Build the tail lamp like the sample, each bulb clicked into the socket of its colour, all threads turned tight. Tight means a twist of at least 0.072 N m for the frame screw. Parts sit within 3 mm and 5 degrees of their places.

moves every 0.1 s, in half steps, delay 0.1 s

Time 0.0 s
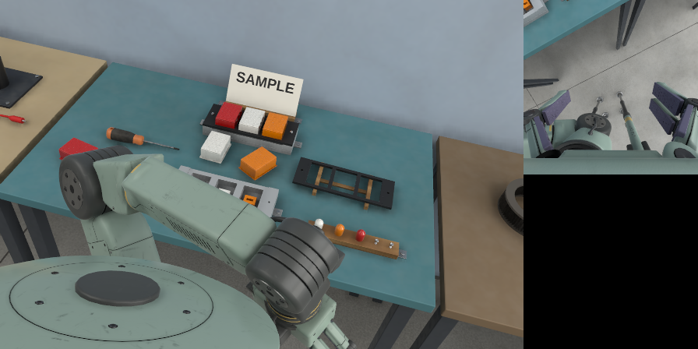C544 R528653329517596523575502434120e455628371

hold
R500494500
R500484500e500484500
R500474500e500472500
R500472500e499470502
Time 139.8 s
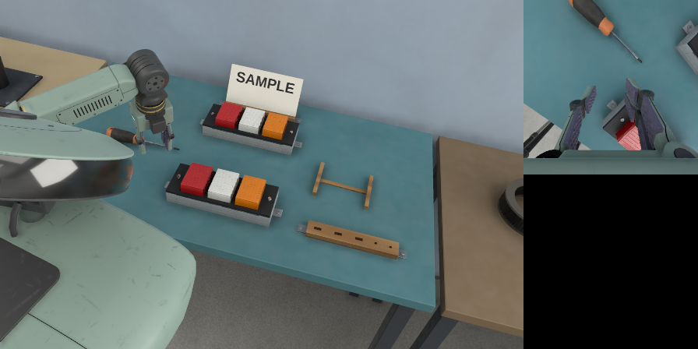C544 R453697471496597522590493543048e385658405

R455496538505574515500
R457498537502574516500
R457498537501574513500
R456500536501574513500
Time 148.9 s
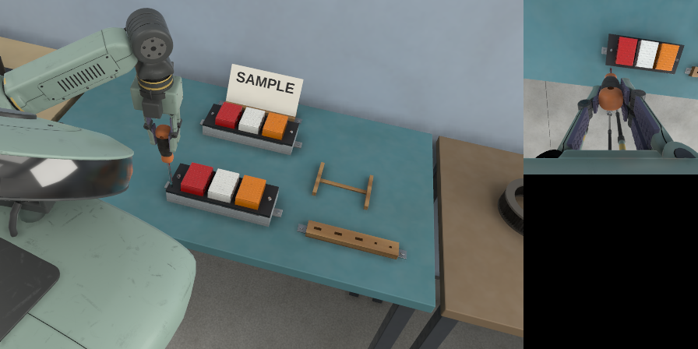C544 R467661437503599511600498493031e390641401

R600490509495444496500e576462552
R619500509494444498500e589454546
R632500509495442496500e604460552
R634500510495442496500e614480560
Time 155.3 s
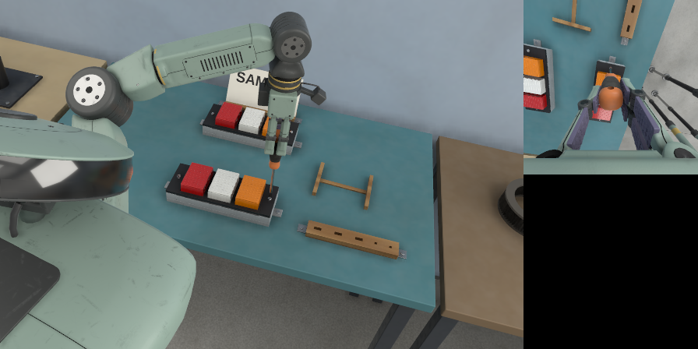C544 R525665443501600501507501400031e440634427

R502498494498376499500e503496499
R503498497498376499500e506502502
R505500498498376499500e509506506
R507500498500376500500e508498501
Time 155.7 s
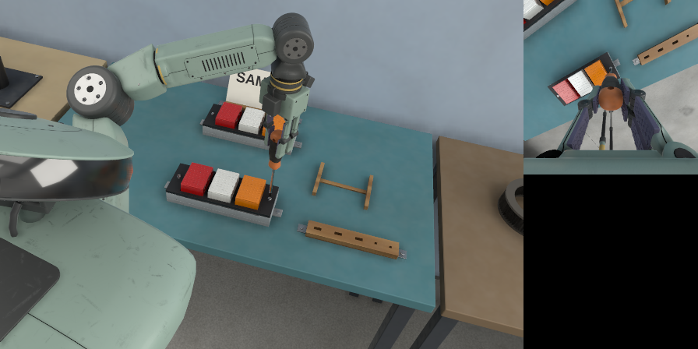C544 R525664442500600501581500442031e441633428

R506500500500374500500e508500501
R506498502500376500500e506498500
R504500501498382499500e504500500
R504500501498426499500
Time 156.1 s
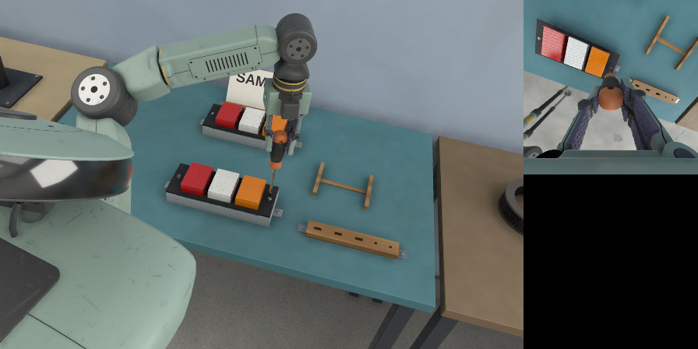C544 R526665442500600500597500525031e442634428

R502500501500470500500e502502501
R500500500
hold
hold
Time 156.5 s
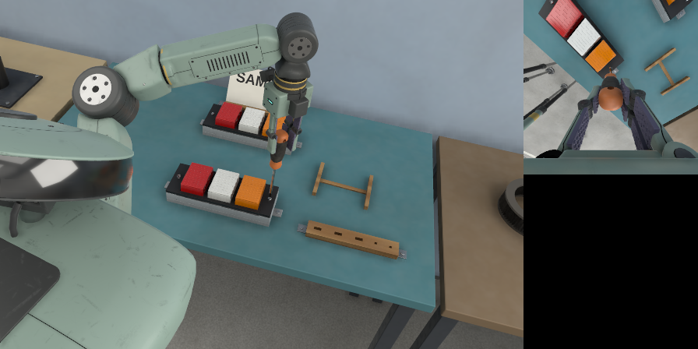C544 R527665443500600500583500556031e443634428

R500502500
R500506500
R500512500
R500512500500508500500
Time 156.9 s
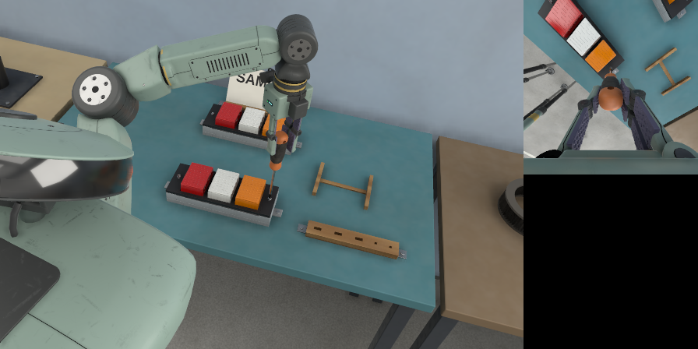C544 R527666442500600500583500555031e443634428

R498508499500548500500
R496506499500592500500
R496506500497618501500
R496506500497624501500
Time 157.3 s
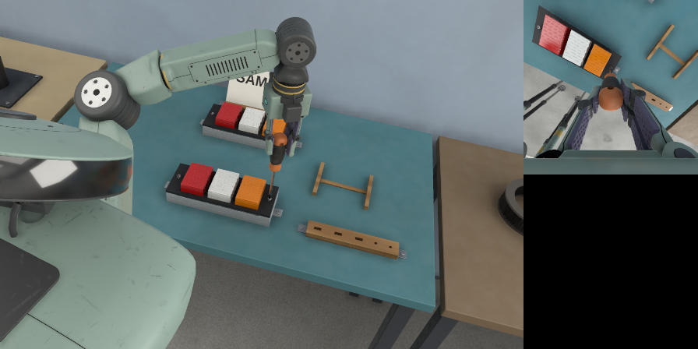C544 R526666442500600501599500516031e443637430

R495506502498624499500e501526513
R493506502498628499500e497516507
R494506504498626499500e495506502
R496506505500628500500e496502500
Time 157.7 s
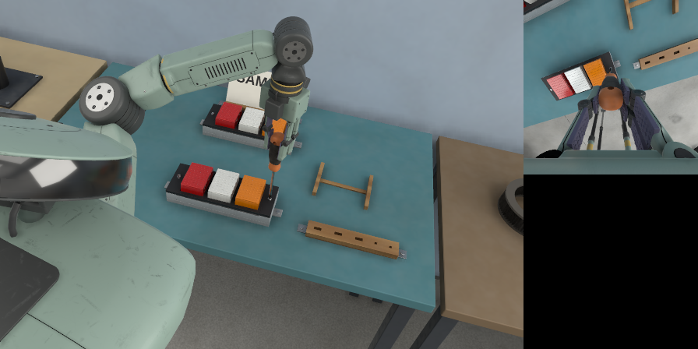C544 R525666442500600500576500435031e444642433

R498506506499626502500e499504502
R498506506499626502500e498500499
R500506506500624500500e499504502
R500506506498626499500e498500499
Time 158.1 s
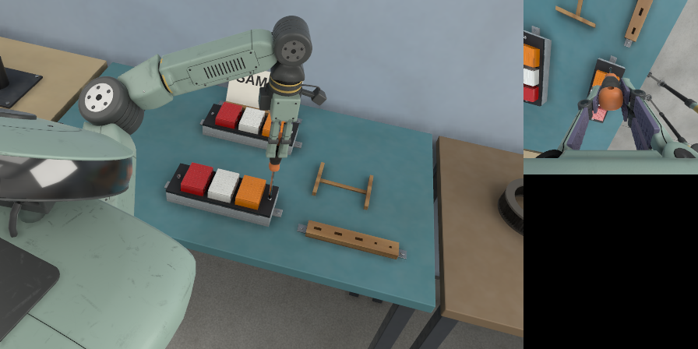C544 R525666443500600501498501400031e443643433

R502506505499626502500e505506504
R504506506499628502500e504502501
R505506504499626502500e504502501
R505506504498628499500e502502501
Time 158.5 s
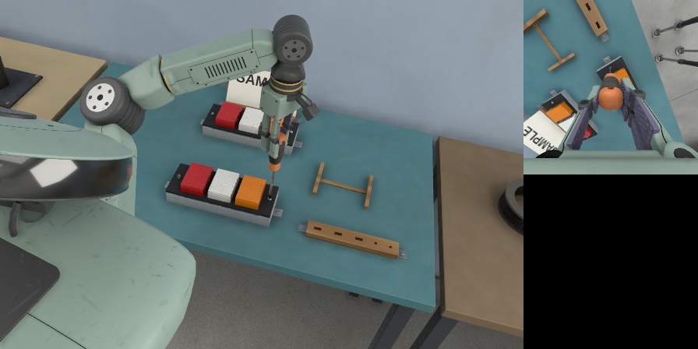C544 R525666445500600500422500437031e444643433

R506506502500626500500e504504501
R506506502500626500500e506504502
R506506500500626500500e506504502
R504506500500626500500e505504504
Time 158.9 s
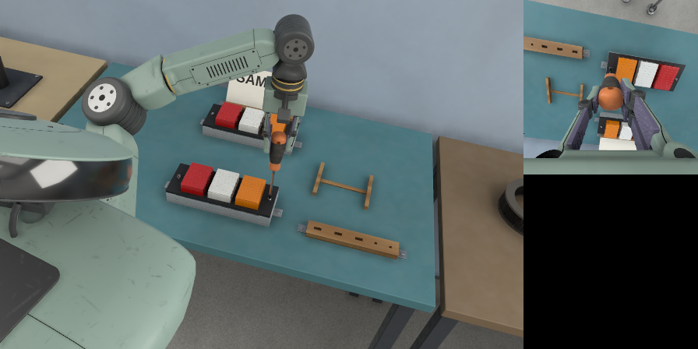C544 R526666445500600500402500520031e444643433

R505506498500626500500
R505506498500618500500e505506504
R503498497500578500500e504488495
R500490500500524500500
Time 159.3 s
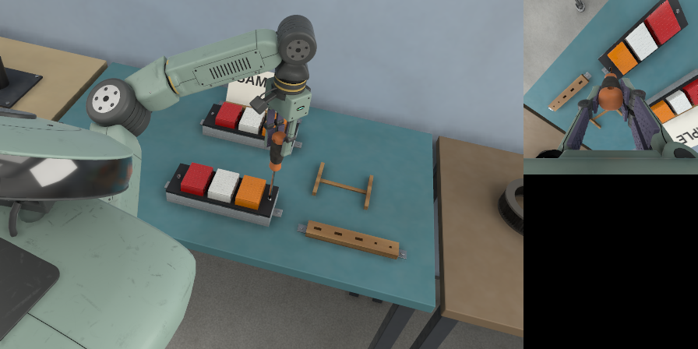C544 R527666444500600500448500586031e446644434

R497488501500460500500
R497492503500408500500
R497498503500380500500
R495498502500376500500
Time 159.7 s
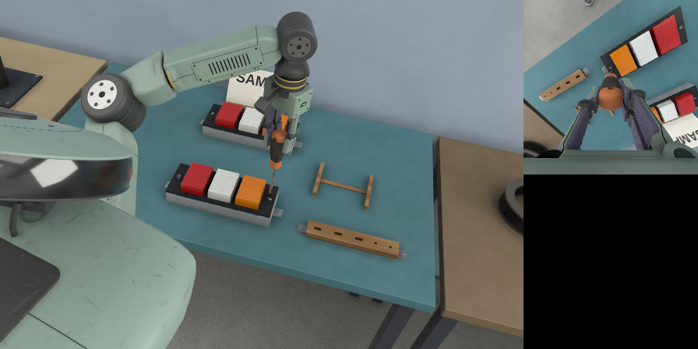C544 R527665445500600500421500562031e445640432

R493498502500374500500
R494498500500374500500e489486489
R494500498500378500500e493496497
R496500499500378500500e494502500
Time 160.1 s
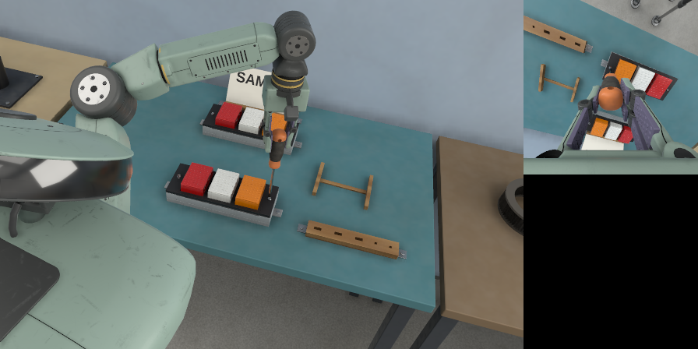C544 R526665445500600500402500478031e442633428

R496500499500376500500e495504502
R498500495500376500500e496500499
R498500495500374500500e496500499
R498500493500376500500e497504501
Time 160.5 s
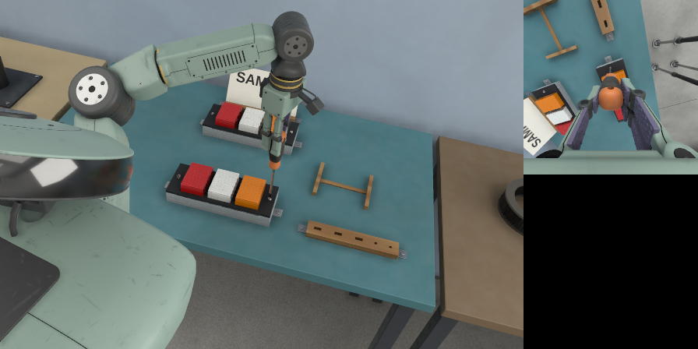C544 R525665444500600500453500412031e441634428

R500498494500374500500e499502502
R502500494500376500500e501502503
R502500494500376500500e503498499
R503500497500376500500e501498498
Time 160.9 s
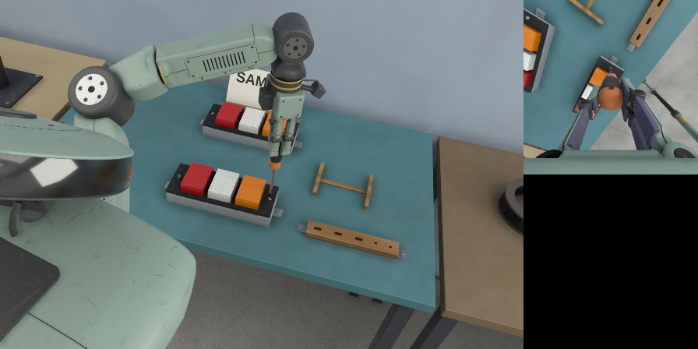C544 R525665443500600500538500407031e441634428

R503498497500374500500e504502501
R505498498500378500500e504498500
R505500498500374500500e504498500
R506500500500374500500e503494497
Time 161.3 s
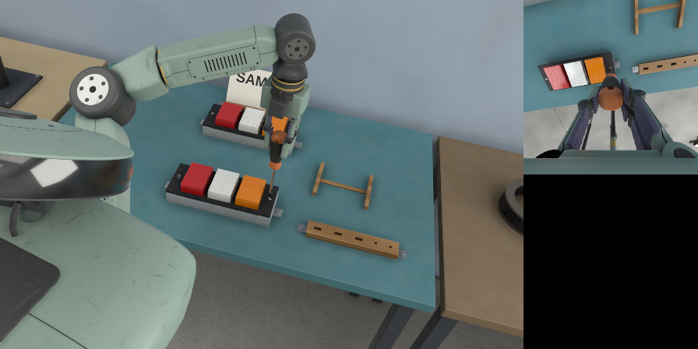C544 R526665442500600500595500470031e442634428

R506500500500374500500e506502502
R504500501500386500500e506504502
R502500501500424500500
hold
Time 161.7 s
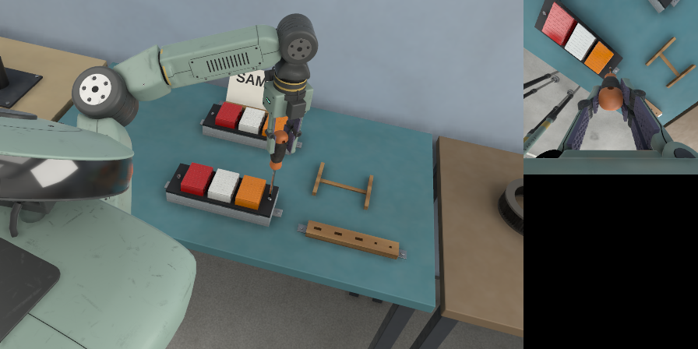C544 R527665443500600500586500550031e443634428

Re501504503
R500500500500500500500
hold
hold
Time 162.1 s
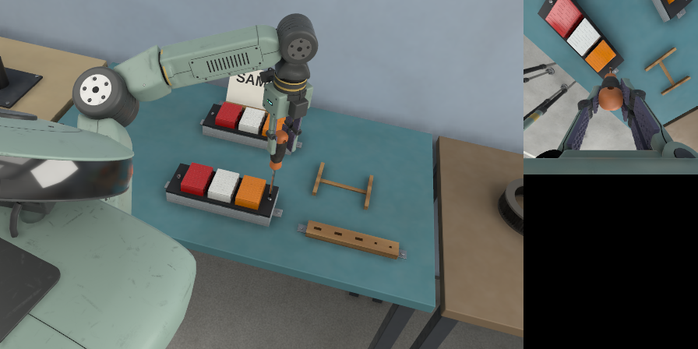C544 R527665443500600500583500555031e443634428

R500502500
R500506500
R500512500
R500512500500508500500
R498508499500548500500
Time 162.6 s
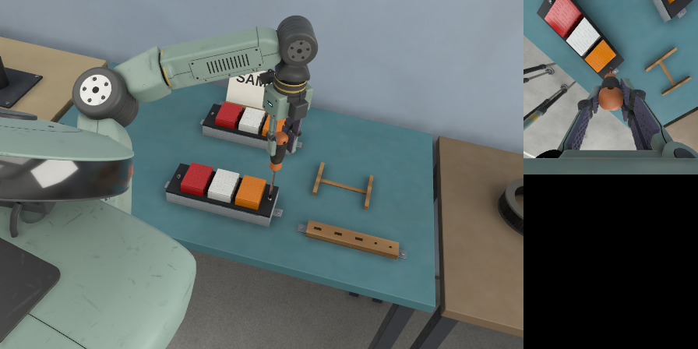C544 R527666443500600500583500555031e443634428

R496506499500592500500
R496506500497618501500
R496506500497626501500
R495506502498624499500e499526513
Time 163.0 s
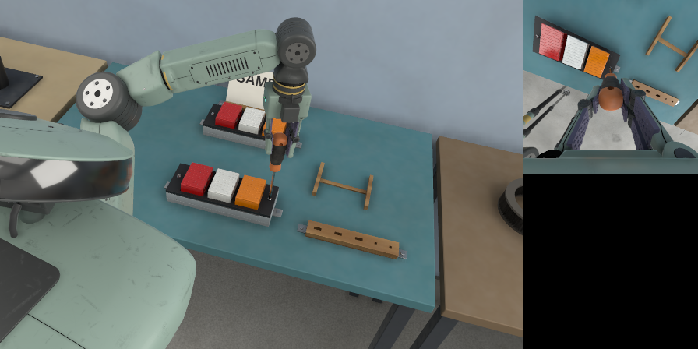C544 R526666442500600500600500505031e444640431

R493506502498626499500e495514507
R495506502500624500500e493506502
R497506503500626500500e494500500
R498506506499628502500e497504501
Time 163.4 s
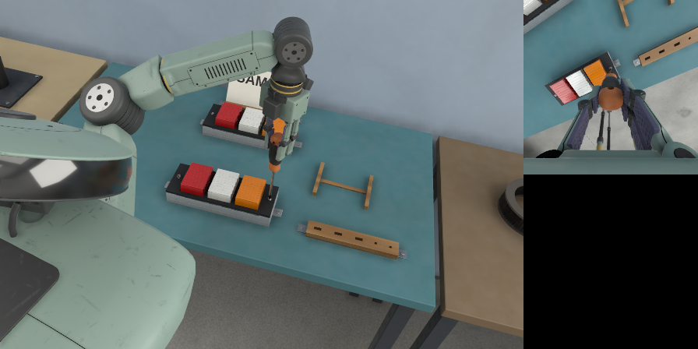C544 R525666442500600501569500427031e443643433

R498506506497626501500e496500500
R500506506498626499500e499506502
R500506506498624499500e498500499
R502508505497628501500e505510504
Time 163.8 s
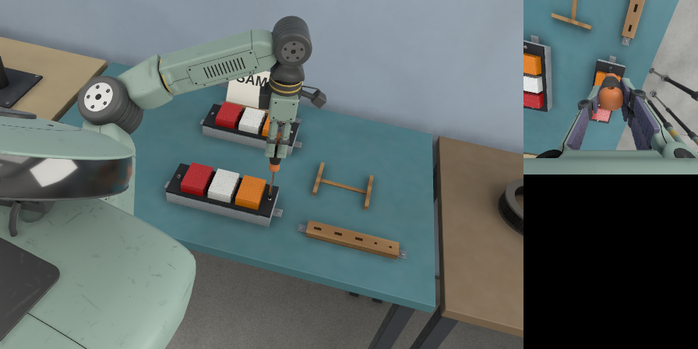C544 R525667444500600501488501401031e443642433

R504508506499626502500e503504503
R505508504500626500500e503504503
R505508504498624499500e502502501
R506508502497624501500e504504501
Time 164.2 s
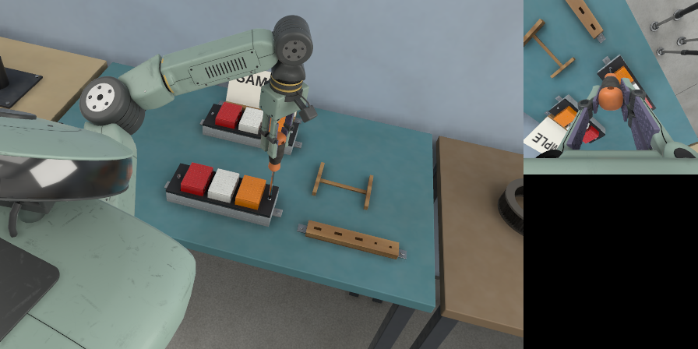C544 R525667444500600501416501446031e444643433

R506508502499624502500e505506504
R506508500500626500500e505506504
R504508500498626499500e503506503
R505508498499626502500e510516508
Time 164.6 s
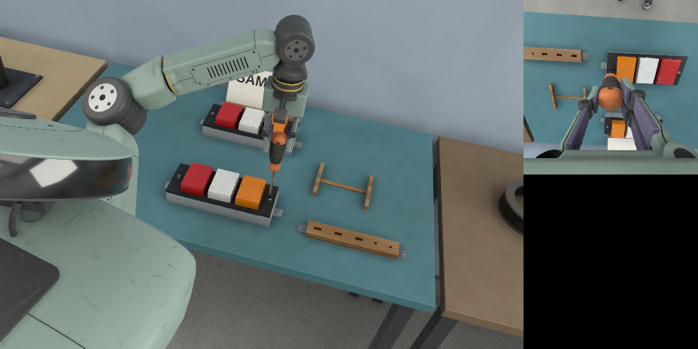C544 R526667445500600501405500530031e445643433

R505506498500616500500e505506504
R503498497500576500500e501492496
R500490500498524499500
R497488501500458500500
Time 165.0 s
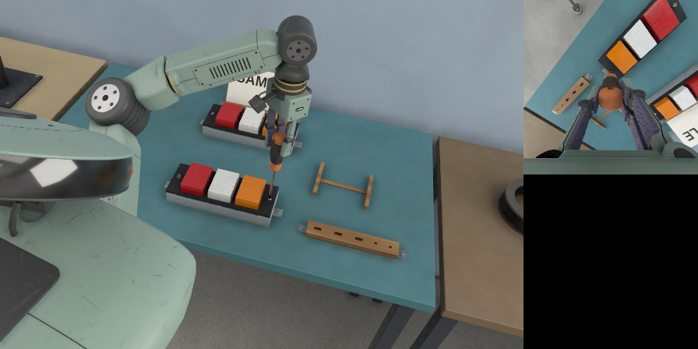C544 R527667444500600500451500587031e446643433

R497492503500408500500
R495498502500380500500
R495500502500378500500
R495500502500376500500
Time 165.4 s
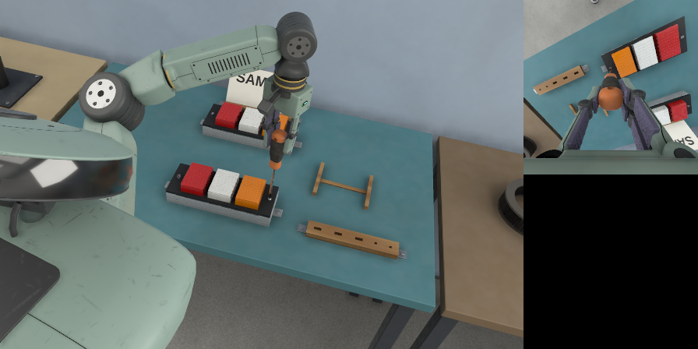C544 R527665445500600500415500552031e444638431

R496498500500376500500e491486490
R494498498500374500500e494502500
R494500498500376500500e496502500
R494500498500376500500e496502500
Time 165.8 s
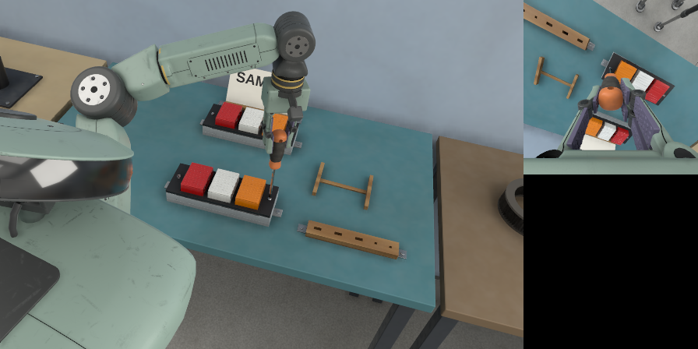C544 R526665445500600500405500467031e442634428

R498500495500376500500e495494496
R498500495500376500500e496498499
R498500493500376500500e499502502
R500500494500378500500e499502502
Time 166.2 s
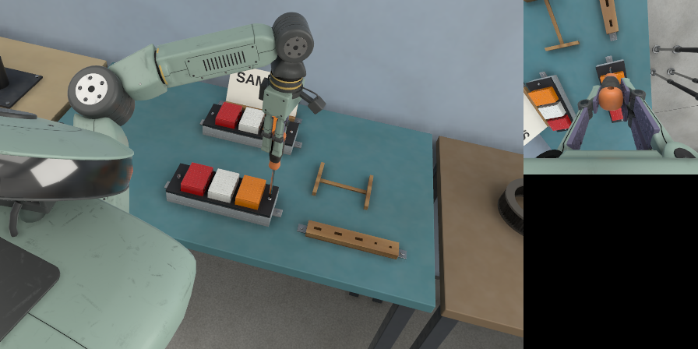C544 R525665444500600500465500406031e441633428

R502500494500378500500e502502501
R504498495500376500500e503500499
R503498497500374500500e503498499
R503498497500376500500e504500501
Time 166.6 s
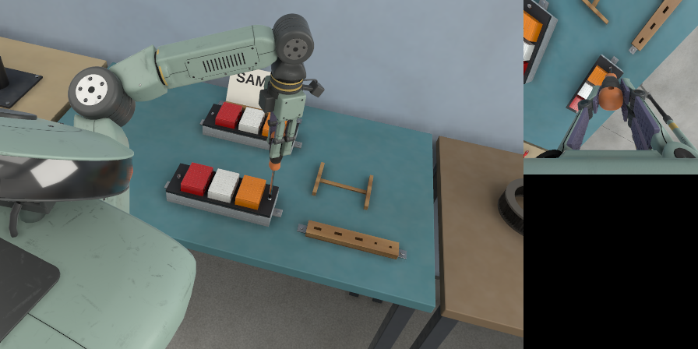C544 R525665443500600500549500413031e441634428

R505500498500378500500e503498499
R505500498500376500500e504498500
R506500500500376500500e503496497
R504500501500378500500e505504504
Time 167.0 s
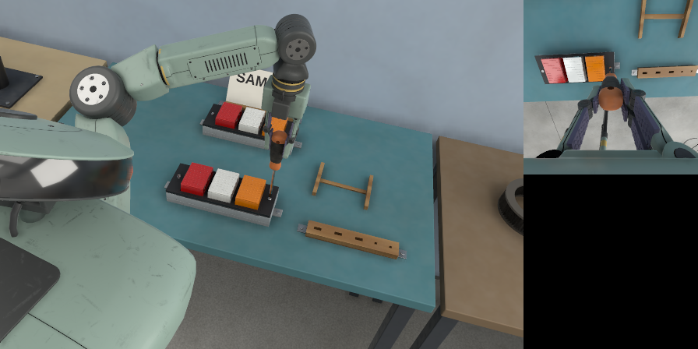C544 R526665442500600500598500482031e442633428

R504500501500384500500e505504504
R504500501500422500500
R502500501
hold
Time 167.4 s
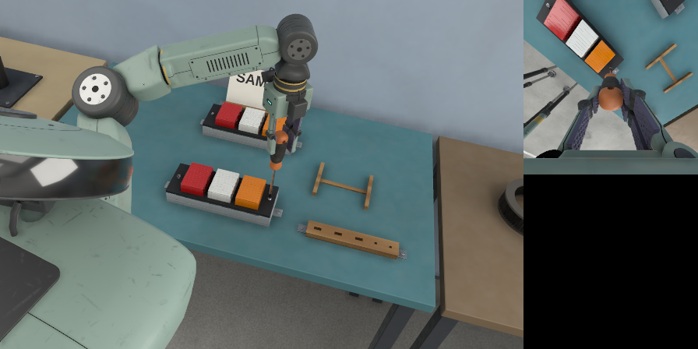C544 R527665443500600500584500554031e443634428

R500498500500500500500
R500500500
R500504500
R500508500
R500510500
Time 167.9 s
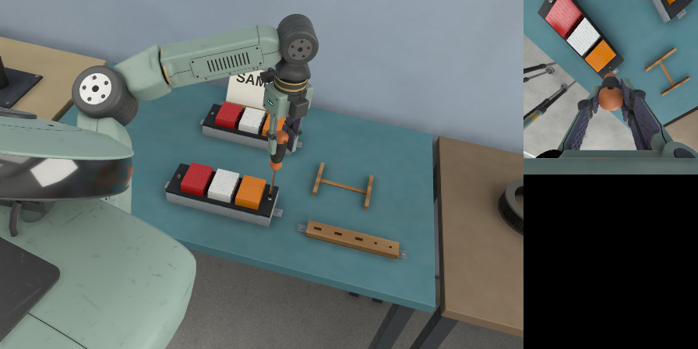C544 R527665443500600500583500556031e443633428

R498512499500508500500
R498508499500548500500e500528515
R496508499500592500500e506542524
R496508500497618501500e509548527
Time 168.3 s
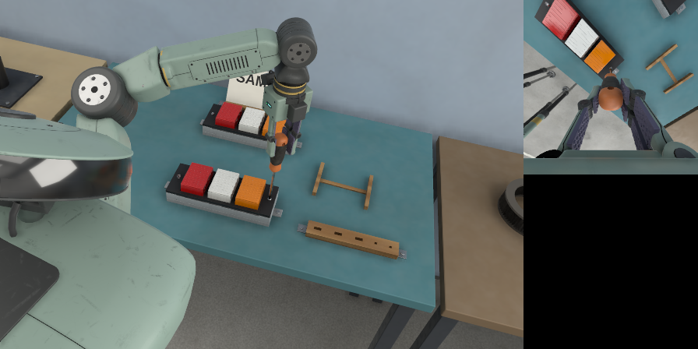C544 R527667442500600501589500545031e442635429

R496508500498624499500
R495508502498626499500e499526513
R495508502498628499500e496512505
R495508502498626499500e494504500
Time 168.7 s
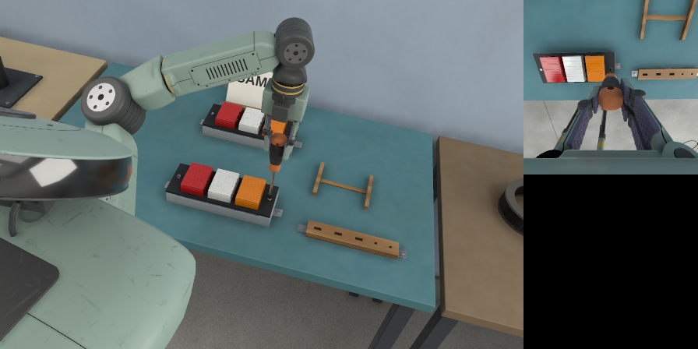C544 R526667442500600500593500463031e444643433

R497508503500624500500e496502500
R498508506499626502500e499506502
R500508506497626501500e498500499
R500508506497626501500e499504502
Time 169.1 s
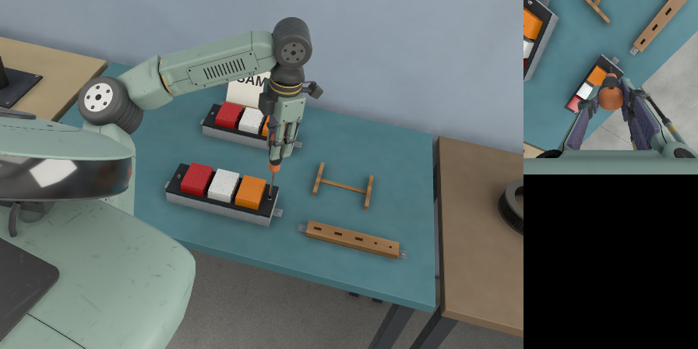C544 R525667443500600501531501405031e443643433

R500508506498626499500e497500501
R502508505500626500500e502510505
R504508506499628502500e504504501
R504508506499628502500e504502501
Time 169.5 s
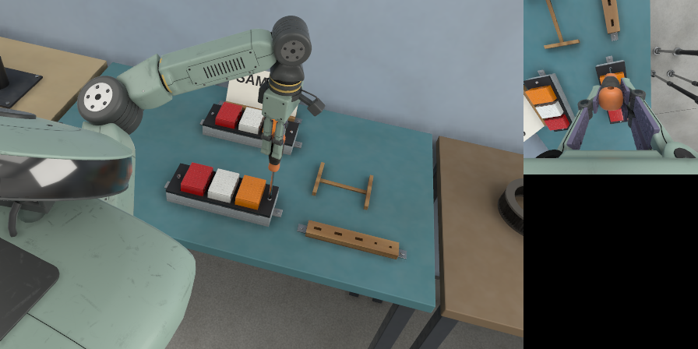C544 R525667444500600501448501415031e443643433

R505508504497624501500e502502501
R505508504500626500500e503506503
R506508502500626500500e505506504
R506508500499626502500e505508504
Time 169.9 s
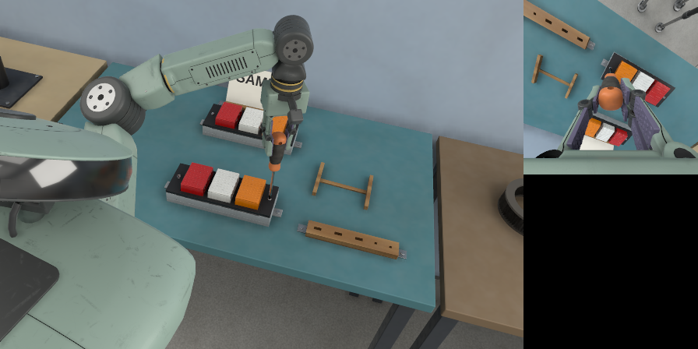C544 R526667445500600501401500487031e444643433

R507508498500624500500e506504502
R505508498500624500500e508516507
R505506498500620500500e503506503
R503498499500580500500e501492496
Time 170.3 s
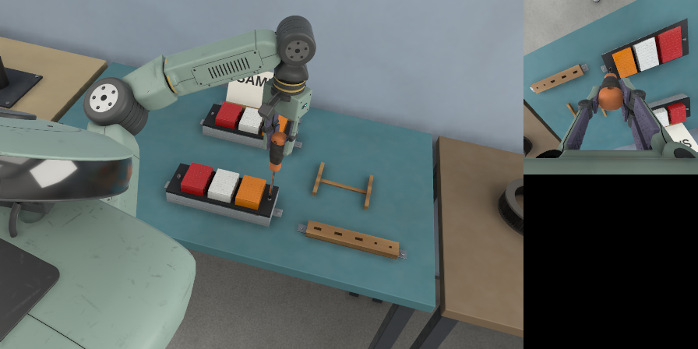C544 R527667444500600501426500567031e445644434

R502490501498526499500
R499490502500458500500
R497492503500406500500
R494498504500380500500
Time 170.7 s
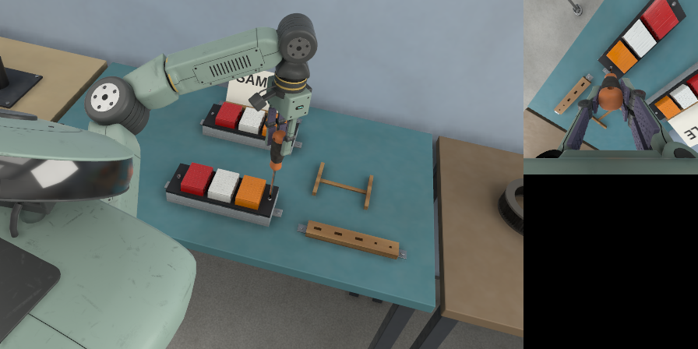C544 R527666444500600500443500582031e446642432

R493498502500378500500e485470483
R494500500500378500500
R496500500500378500500e490482487
R494500498500376500500e495496496
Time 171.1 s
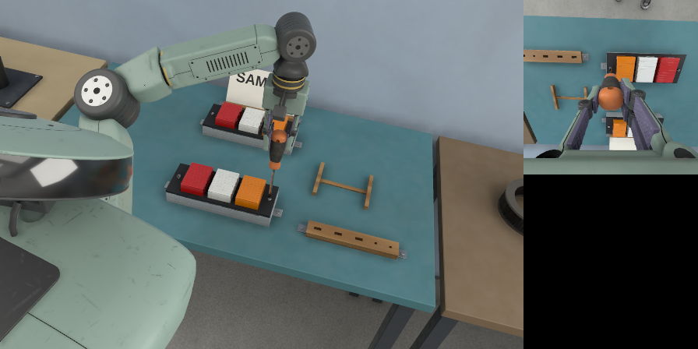C544 R526665445500600500401500511031e442635429

R496500499500376500500e496500499
R497500497500374500500e496502500
R495498496500376500500e495494496
R498500495500376500500e496498499
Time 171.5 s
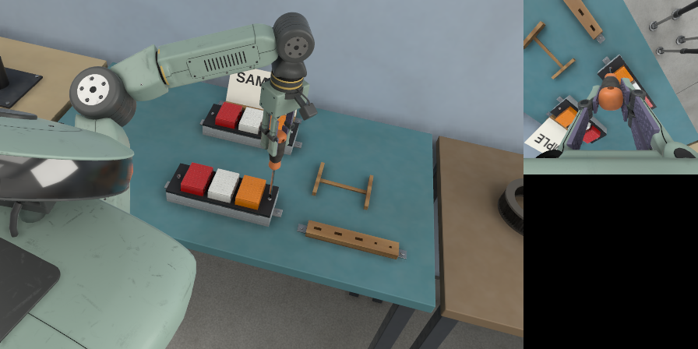C544 R525665444500600500428500431031e441634428

R498500495500376500500e499502502
R500500494500376500500e501502503
R502498494500376500500e502502501
R502498494500374500500e503498499
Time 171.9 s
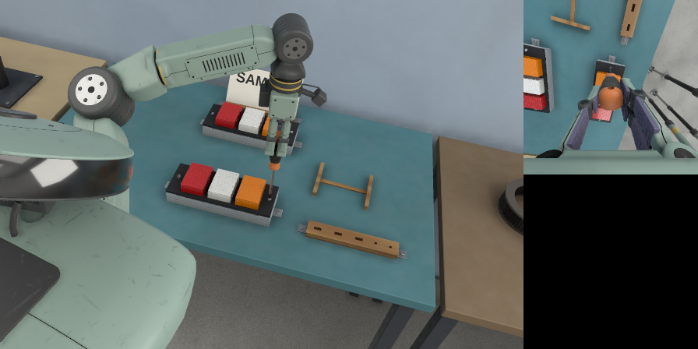C544 R525665443500600500506500400031e441634428

R504500495500374500500e503498499
R505500498500376500500e504502501
R505500498500376500500e504498500
R504500500500376500500e504498500
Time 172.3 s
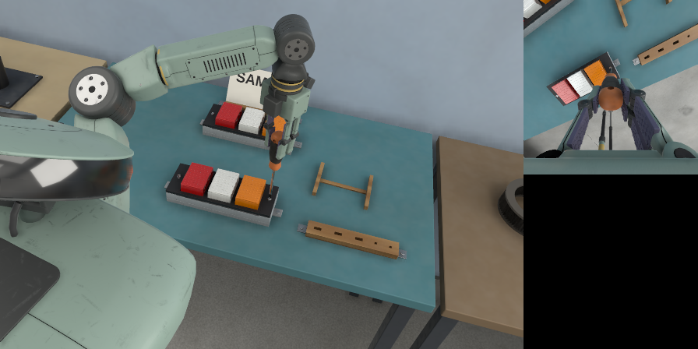C544 R526665442500600500581500442031e441634428

R504498500500374500500e503494497
R504500500500376500500e505504504
R506500502500386500500e505504504
R504500501500424500500
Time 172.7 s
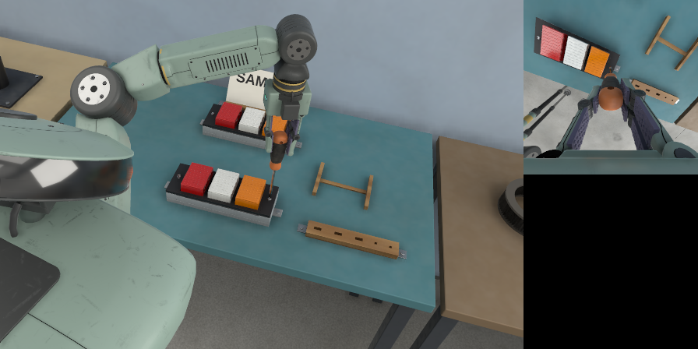C544 R527665442500600500597500525031e442634428

Re502502501
R500500500500494500500
R500500500
hold
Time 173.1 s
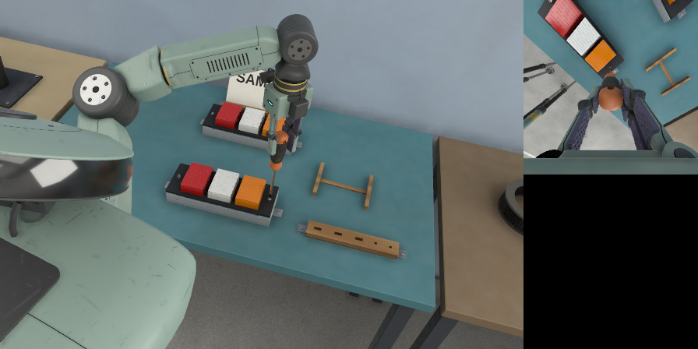C544 R527665443500600500583500556031e443634428

hold
R500502500
R499508502
R499512502
